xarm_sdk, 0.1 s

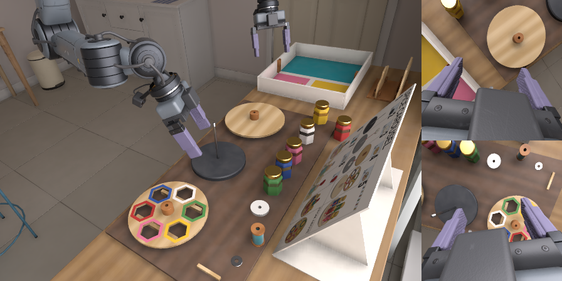R 307 -238 988, 34 16 -93, 42 -91 0, 94. L 245 264 987, 25 -28 -93, -74 -67 0, 94. Base. Camera 675 -645 1402, -50 61 -62, 82 57 -10
right.set_servo_cartesian([306.5, -238.5, 987.8, -180.0, -22.2, 24.8])
right.set_gripper_position(850)
left.set_servo_cartesian([245.0, 264.0, 987.3, -179.9, -21.9, -48.1])
left.set_gripper_position(850)
base.move(0.0, 0.0, 0.0)

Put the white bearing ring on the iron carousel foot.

right.set_servo_cartesian([306.0, -237.4, 987.5, -179.8, -22.2, 24.8])
left.set_servo_cartesian([244.5, 265.0, 987.3, -179.9, -21.8, -48.1])
base.move(24.9, -41.2, 0.0)
